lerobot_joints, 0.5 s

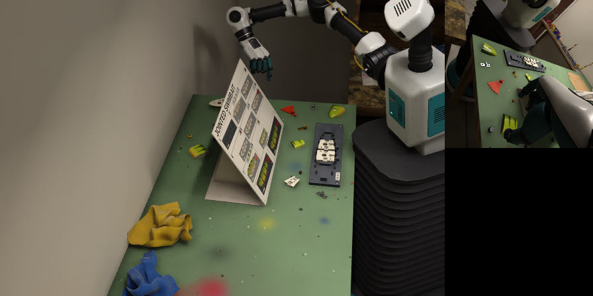R joints -9 105 68 -36 104 48, 361 -484 127, 2 10 -99, -35 93 8, 44, tips 15 7 124, 15 87 125, 7 44 74, -10 40 66, -22 39 60. Torso joints 204. Base. Camera 1024 1179 1226, -22 -75 -63, -94 33 -5
{"j1.pos": -8.9, "j2.pos": 105.1, "j3.pos": 68.2, "j4.pos": -36.5, "j5.pos": 104.2, "j6.pos": 47.6, "grip.pos": 46, "thumb_x.pos": 14.9, "thumb_y.pos": 6.8, "thumb_z.pos": 124.3, "index_x.pos": 15.4, "index_y.pos": 87.2, "index_z.pos": 124.9, "middle_x.pos": 6.6, "middle_y.pos": 43.8, "middle_z.pos": 74.1, "ring_x.pos": -9.9, "ring_y.pos": 39.8, "ring_z.pos": 66.0, "little_x.pos": -21.6, "little_y.pos": 38.9, "little_z.pos": 59.8, "t1.pos": 203.6, "forward.pos": 0.0, "left.pos": 0.0, "turn_left.pos": 0.0}

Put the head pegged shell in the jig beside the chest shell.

{"j1.pos": -22.2, "j2.pos": 111.2, "j3.pos": 62.1, "j4.pos": -22.0, "j5.pos": 90.9, "j6.pos": 47.4, "grip.pos": 46, "thumb_x.pos": 15.0, "thumb_y.pos": 6.9, "thumb_z.pos": 124.3, "index_x.pos": 15.4, "index_y.pos": 86.8, "index_z.pos": 124.9, "middle_x.pos": 6.6, "middle_y.pos": 43.7, "middle_z.pos": 73.4, "ring_x.pos": -9.9, "ring_y.pos": 39.8, "ring_z.pos": 66.0, "little_x.pos": -21.4, "little_y.pos": 38.9, "little_z.pos": 59.9, "t1.pos": 203.6, "forward.pos": 0.0, "left.pos": 0.0, "turn_left.pos": 0.0}
